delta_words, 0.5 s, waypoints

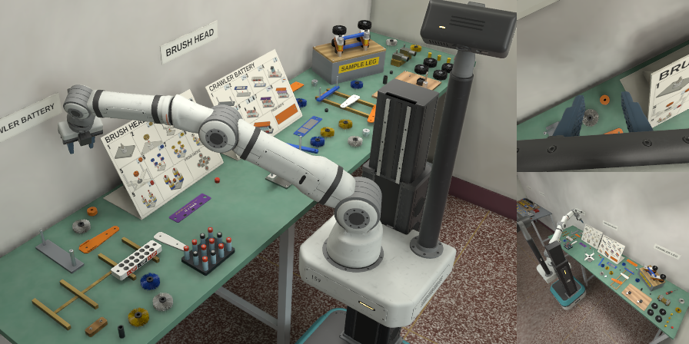R -507 983 1514, -23 88 42, 87 -1 50, 46. Base. Camera 1239, 0 58 82, 100 0 0

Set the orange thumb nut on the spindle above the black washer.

R left 7 down 203 away 3 tipaway 0 B500500500
